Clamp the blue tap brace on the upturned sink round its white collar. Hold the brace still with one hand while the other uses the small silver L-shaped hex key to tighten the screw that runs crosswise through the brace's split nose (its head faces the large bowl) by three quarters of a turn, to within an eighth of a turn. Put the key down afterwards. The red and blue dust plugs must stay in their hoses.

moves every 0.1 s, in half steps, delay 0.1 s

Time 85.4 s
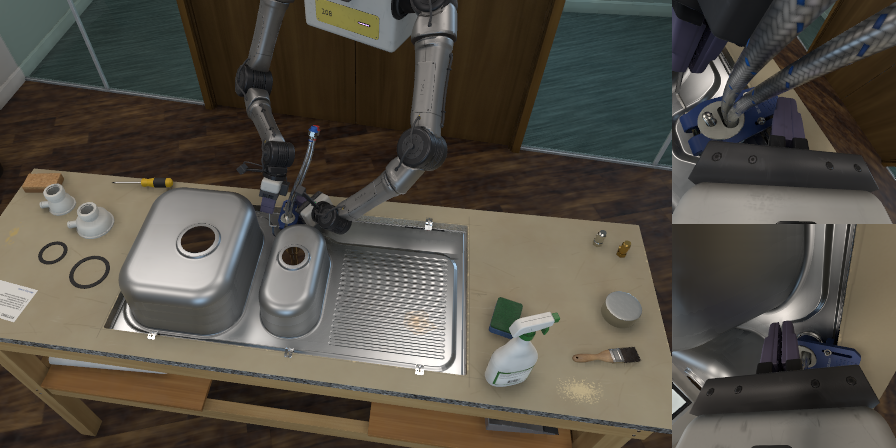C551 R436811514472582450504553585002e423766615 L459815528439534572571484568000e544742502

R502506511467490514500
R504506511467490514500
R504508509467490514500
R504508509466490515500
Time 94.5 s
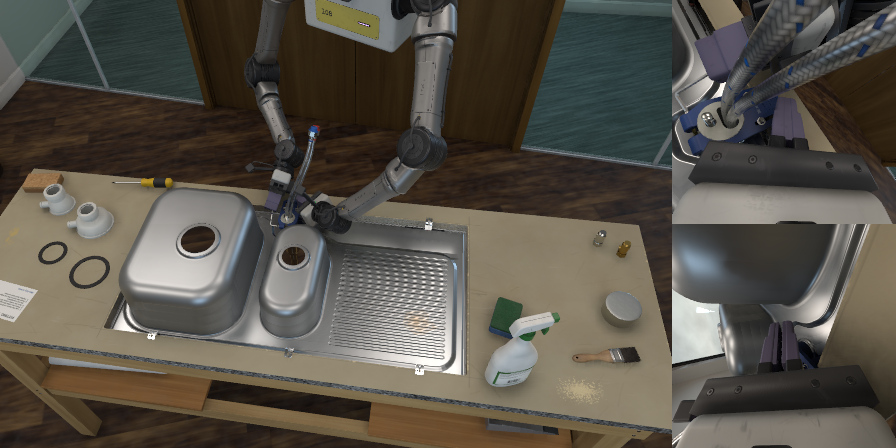C551 R438814518468544416480583552002e428771632 L459815528439534572571484568000e544742502

R506498499502496511500
hold
R504500501502498502500
R502500500
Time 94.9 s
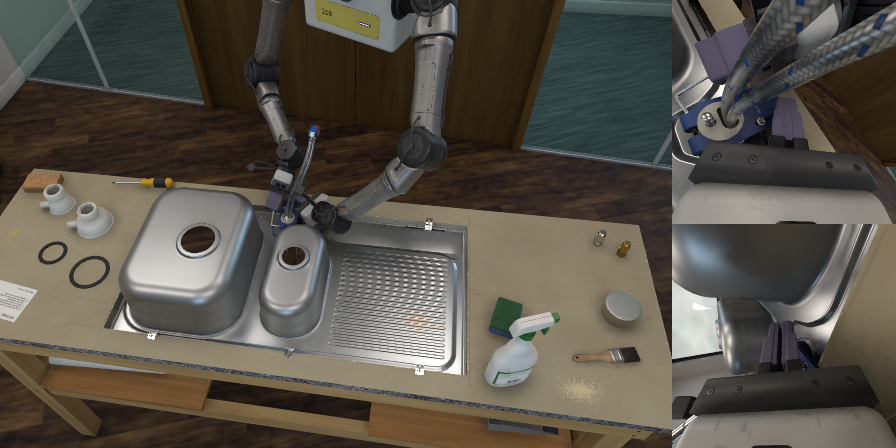C551 R438814518467543416475582552002e428771631 L459815528439534572571484568000e544742502

R502498500
R502498498
R500498498498500498500
R500502500498506489500
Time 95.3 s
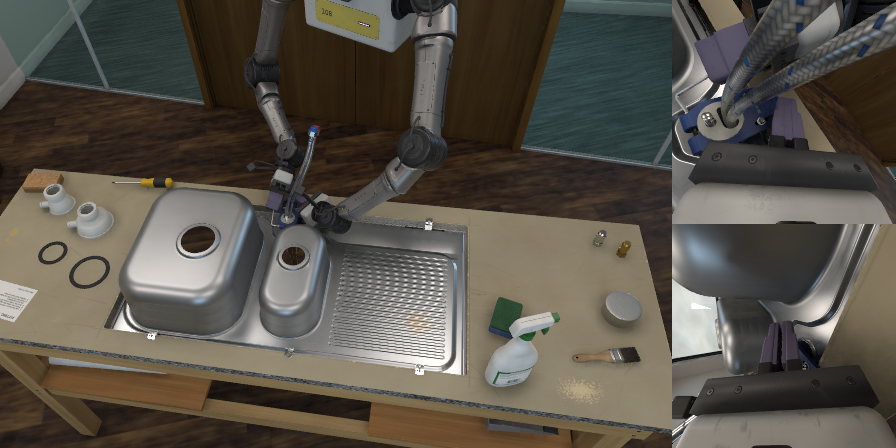C551 R439814518467544416475581552002e428771631 L459815528439534572571484568000e544742502

R499504504496512479500e505502503
R501506504495514474500
R501508504495514474500
R501506504495514474500
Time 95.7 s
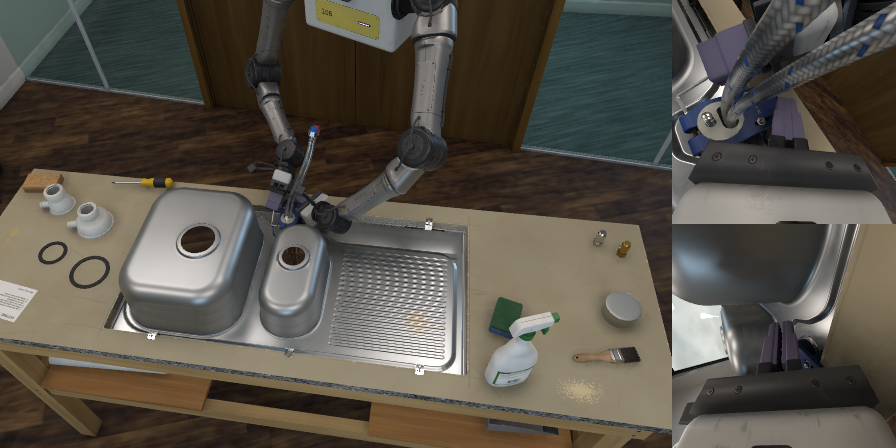C551 R439815518467546418491585551002e430772632 L459815528439534572571484568000e544742502

R501506506497514477500
R501504504499510485500
R502504502
R502502502
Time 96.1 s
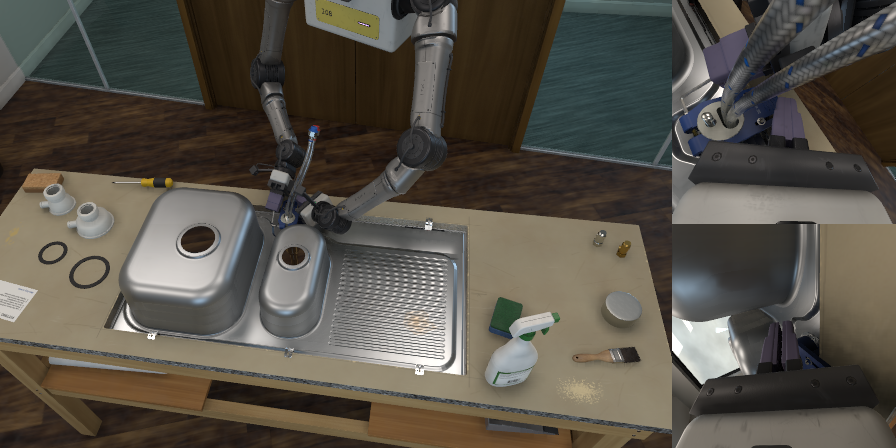C551 R439816519467549419507586550002e433773632 L459815528439534572571484568000e544742502

hold
hold
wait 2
R502502502
hold
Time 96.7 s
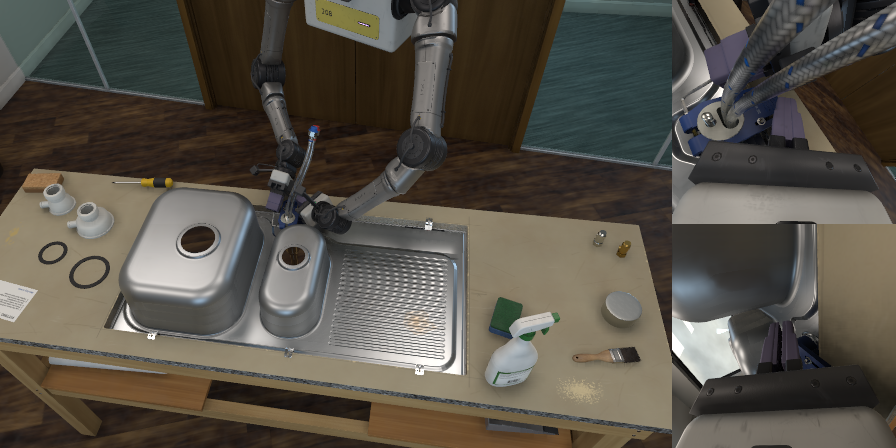C551 R439816519467549419507587550002e433773633 L459815528439534572571484568000e544742502

hold
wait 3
R504500501
R504502501
R504502501
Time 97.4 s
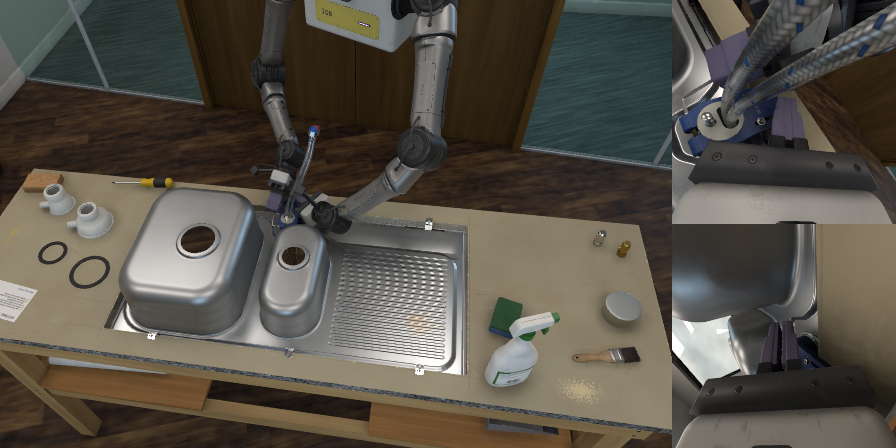C551 R439816519467549419507587550002e433773633 L459815528439534572571484568000e544742502

hold
hold
R500496498515500497500
R501492494527500495500
R500488492534498495500
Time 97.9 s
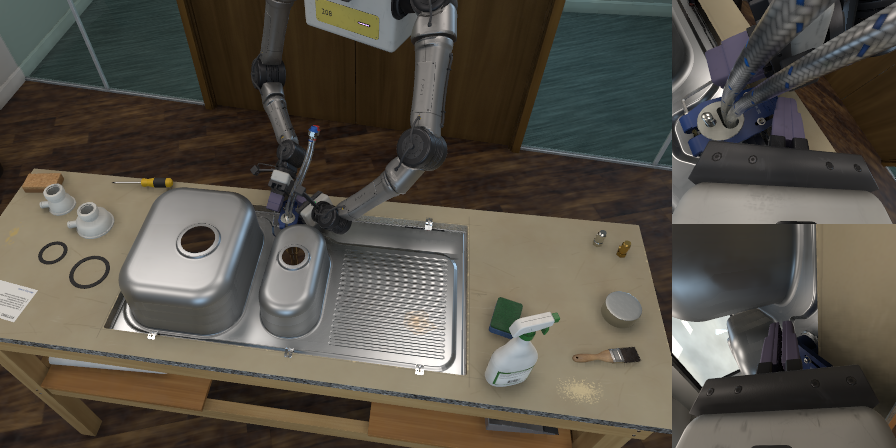C551 R439815519467555423508583555003e431772630 L459815528439534572571484568000e544742502

R500490492534500493500
R500490490536500493500
R500492490536500495500
R500492490534500495500
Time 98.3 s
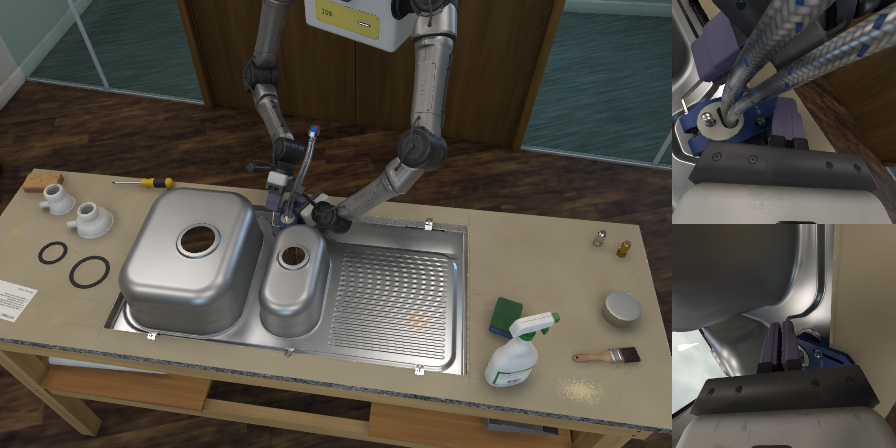C551 R439813517470574440511565575003e427769620 L459815528439534572571484568000e544742502

R500492490534500495500
R500494490534500495500
R499494487534500493500
R499496487536500493500
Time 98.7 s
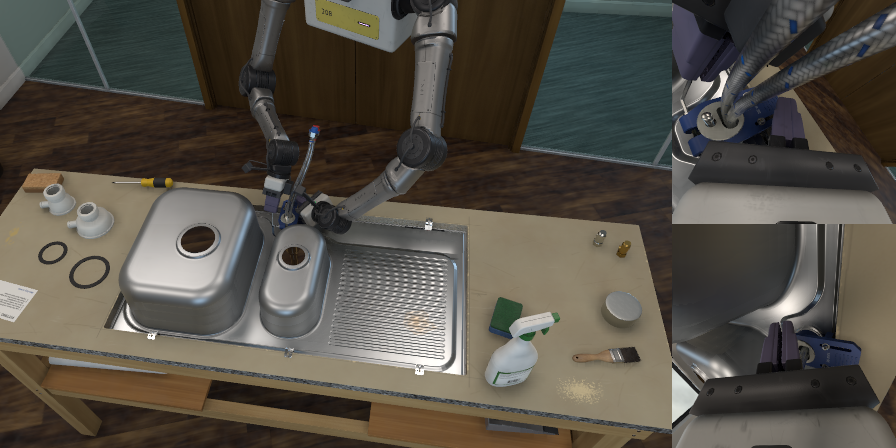C551 R438811514474589463513541590003e426766609 L459815528439534572571484568000e544742502

R499496487536500495500
R500498488534500495500
R499498487534500495500
R499500487534500495500
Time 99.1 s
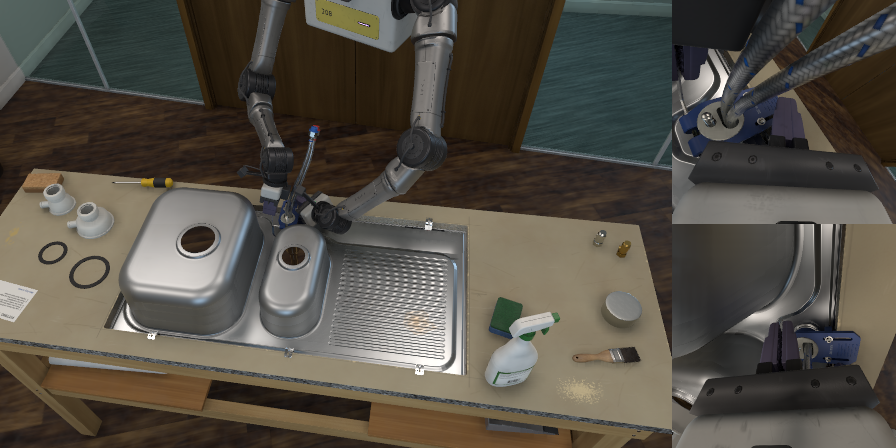C551 R438810511478596484514519597003e429761596 L459815528439534572571484568000e544742502

R499500487534500495500
R499502487534502495500
R498502489532502494500
R497502495519500496500
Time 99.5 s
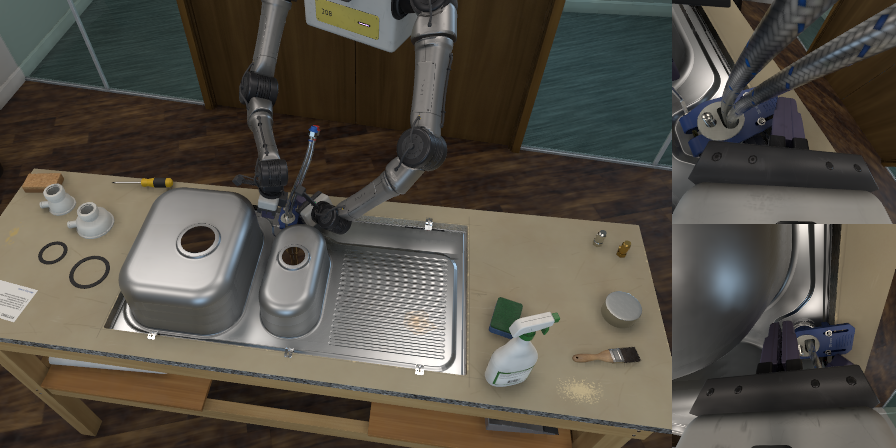C551 R437810508482598509515493599002e433753582 L459815528439534572571484568000e544742502

R496502501
R491500504
R489500504
hold
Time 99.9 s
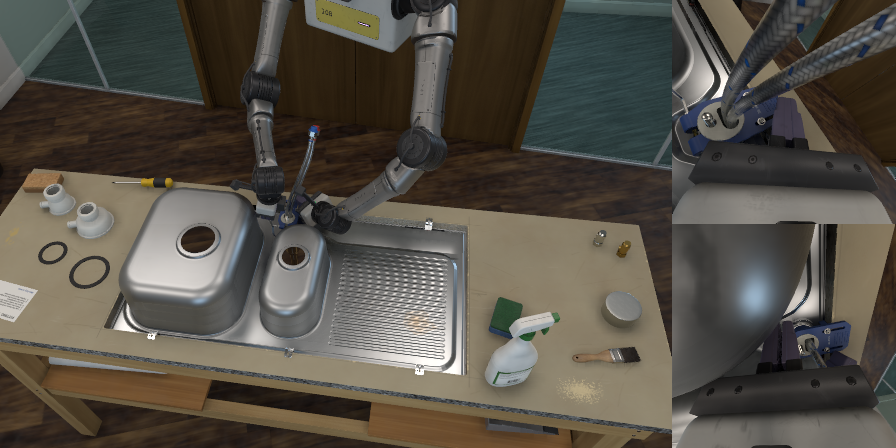C551 R436810508483597515515488598002e433752581 L459815528439534572571484568000e544742502

R498500500
R498500500
hold
hold
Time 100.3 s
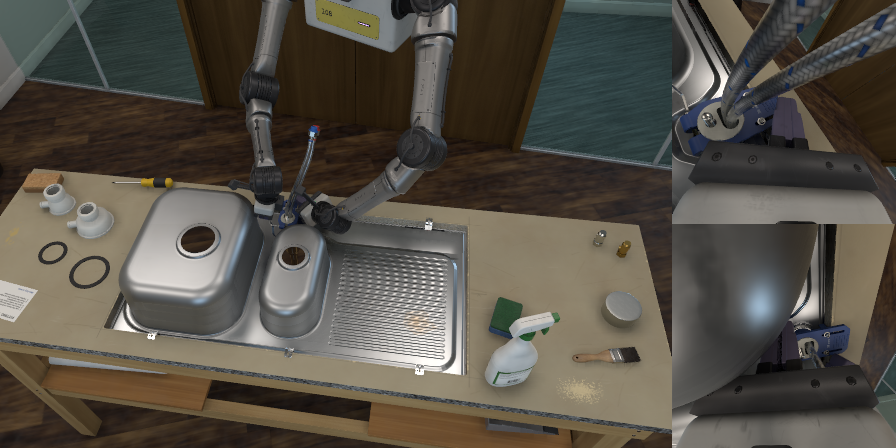C551 R435810508483597515515488598002e433752581 L459815528439534572571484568000e544742502

hold
hold
hold
R500500498
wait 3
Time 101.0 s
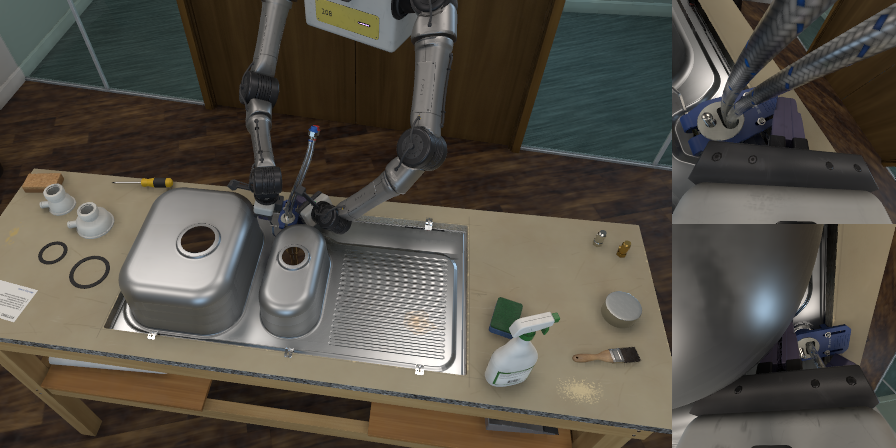C551 R435810508483597515515488598002e433752581 L459815528439534572571484568000e544742502

R500496512487500503500 L509492496
R498494522473500505500 L519478490
R495494536462498506500 L524460483
R493490542454496507500 L527450477e536458467
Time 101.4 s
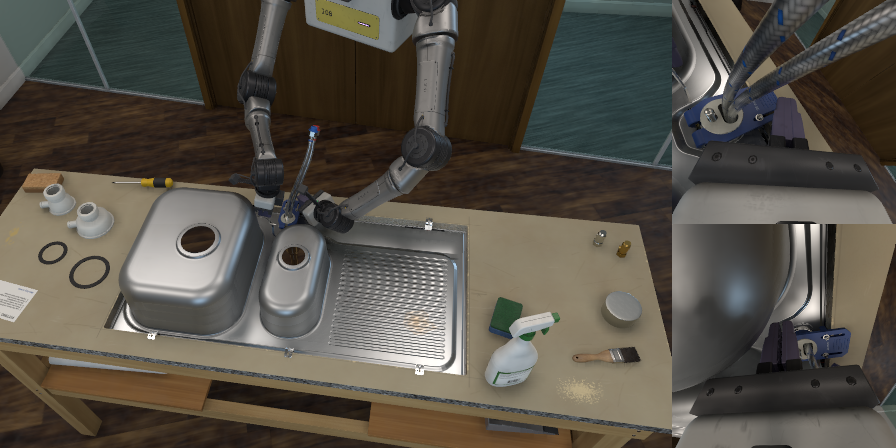C551 R435809512480598498514505599002e428758593 L462811526439534571571484568000e549738499

R493490543450492504500 L528446475e536454467
R493492545451488502500 L526446475
R490494547450484504500 L523444476
R491494545450482504500 L523444476
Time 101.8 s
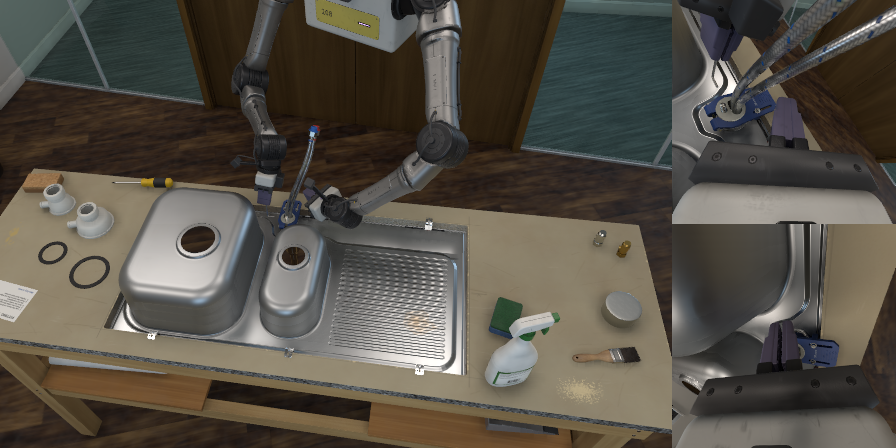C551 R433806522479588457504545589002e419766617 L468797520439534571571484569000e557729492

R491496545451478500500 L523444476
R489498543453474499500 L522446474
R484504538460468496500 L517452477
R482510529467460493500 L516460481
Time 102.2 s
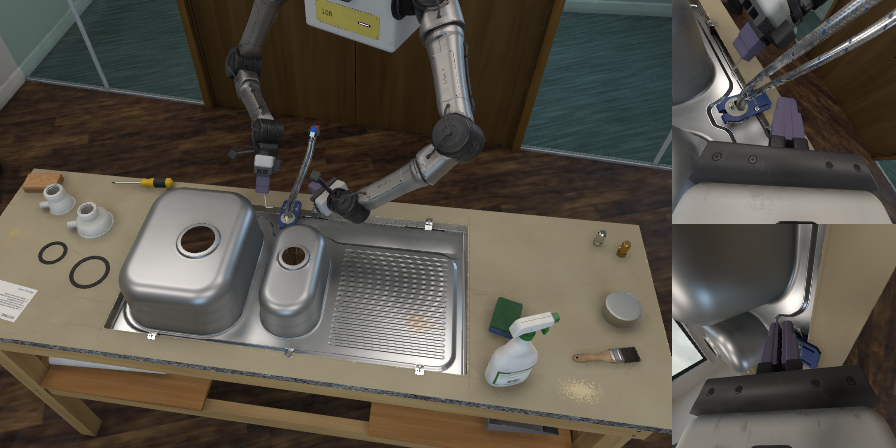C551 R431806530490572431491568573002e411764639 L472788515439534571571484569000e564721489

R477514524471456492500 L513468484e516472491
R477516524475456491500 L509474488
R477518524475454491500
R475520523476456489500 L502496498
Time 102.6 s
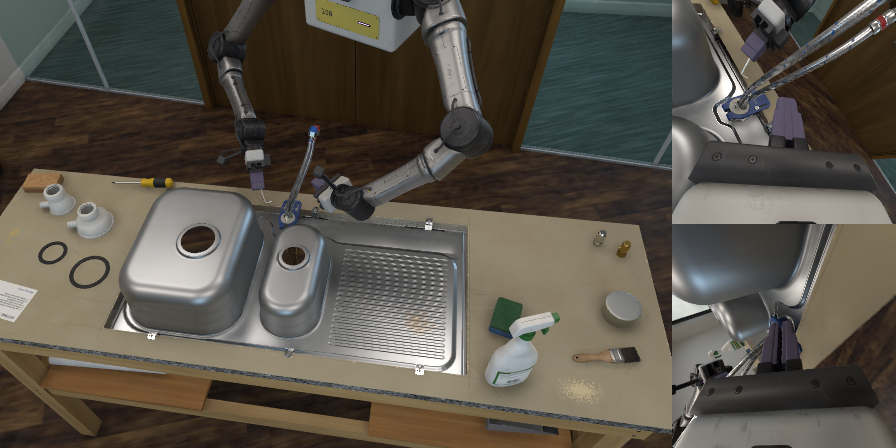C551 R427809535519556420475582552002e396753645 L475782513439534571571484569000e566716487

R475524521478464489500
R480528516481474492500
R490526510487484493500
R495518505493492494500
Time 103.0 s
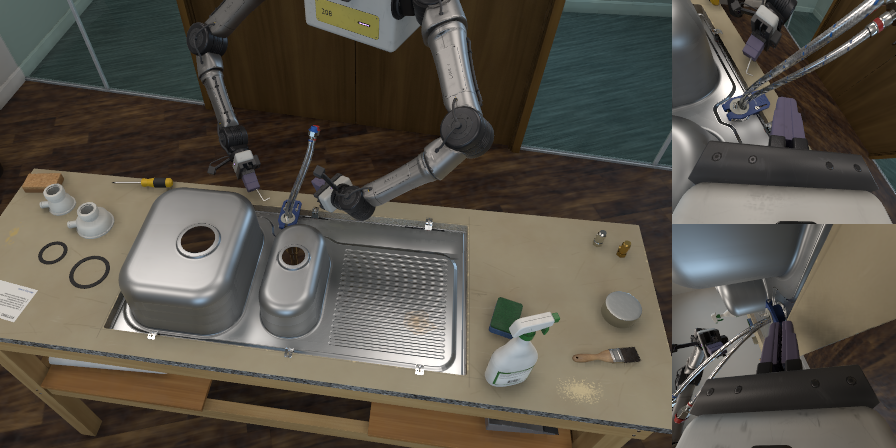C551 R423815539539543419472590534002e387744638 L475782513439534572571484568000e567716487

R498510502
R500504500498500500500
hold
R500500500
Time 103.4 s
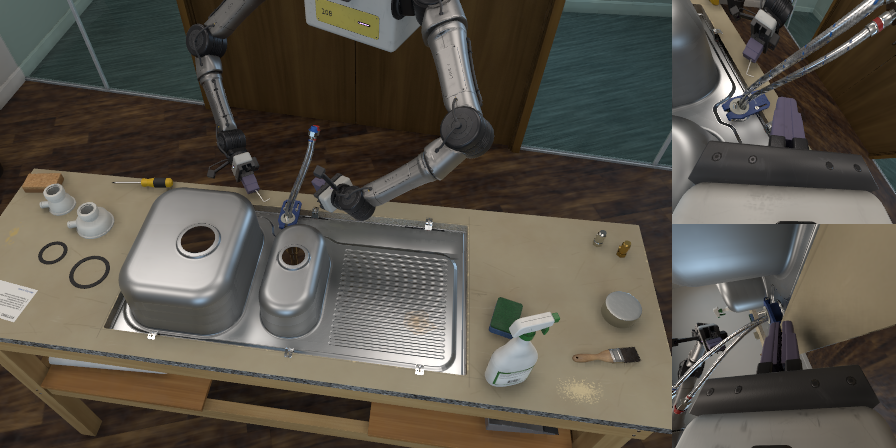C551 R423816539540541418473591532002e387745638 L475782513439534572571484568000e567716487

hold
hold
hold
R498500498
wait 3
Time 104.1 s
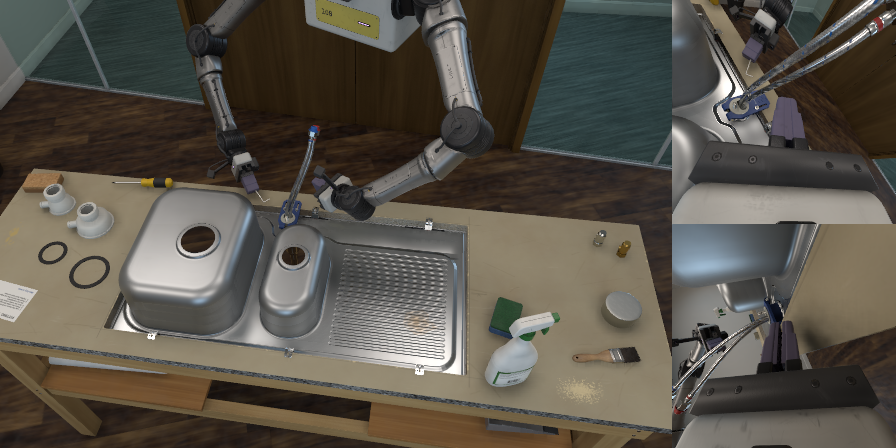C551 R423816539540541418473591532002e387745637 L475782513439534572571484568000e567716487

R500500500500500500510
hold
hold
hold
R500500502
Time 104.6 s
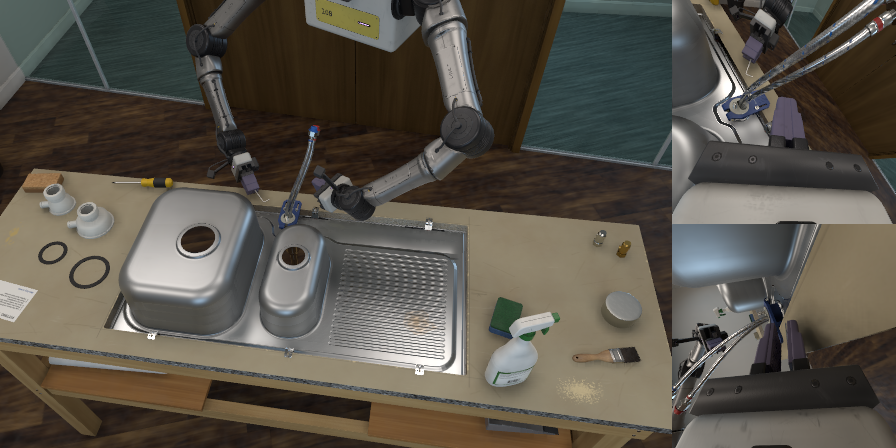C551 R423816539540541418473591532012e387745637 L475782513439534572571484568000e567716487

R492500509
R486500520
R481498525
R478494526500500500505
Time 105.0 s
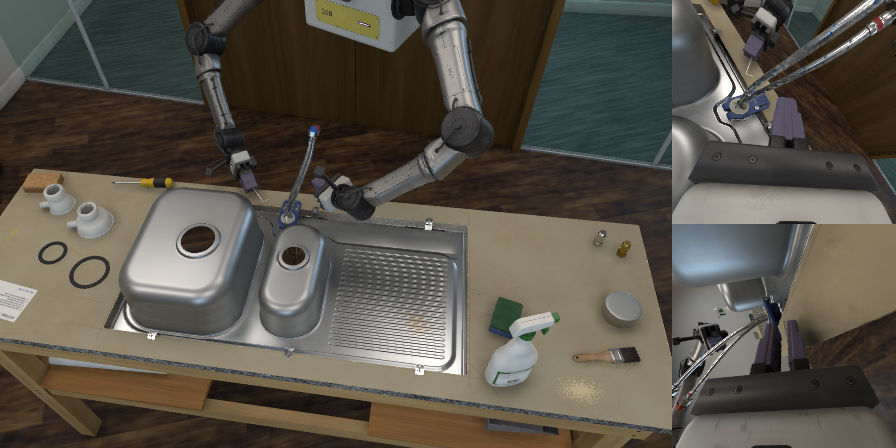C551 R420815543540541418473591532012e386743640 L475782513439534572571484568000e567716487

R479482524
R481468525500500500512
R486448520
R489434514500500500508
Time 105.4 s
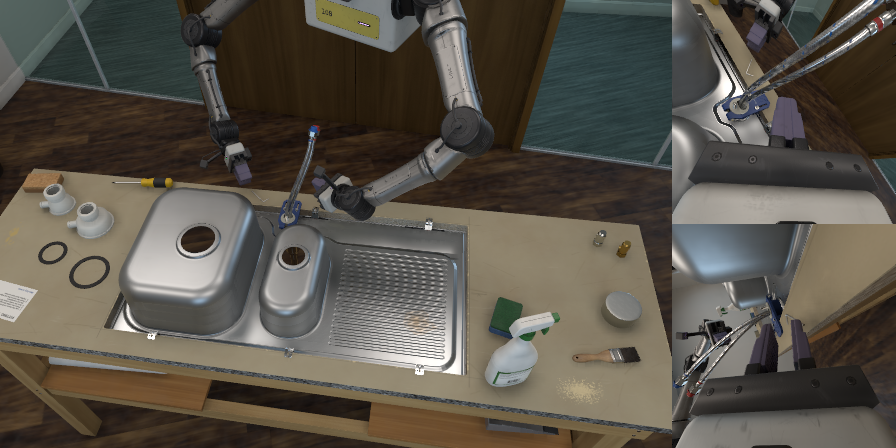C551 R416807548540541418473591532028e381738646 L475782513439534572571484568000e567716487

R492432509
R494442507
R498466502
R500488500
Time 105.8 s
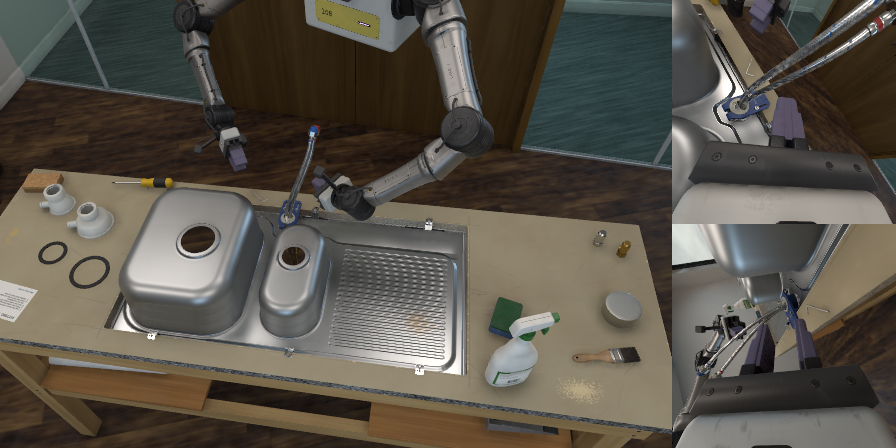C551 R415797549540541418473591532028e377730650 L475782513439534572571484568000e567716487

hold
L500500500
L498500500500500500528
hold
L500500500
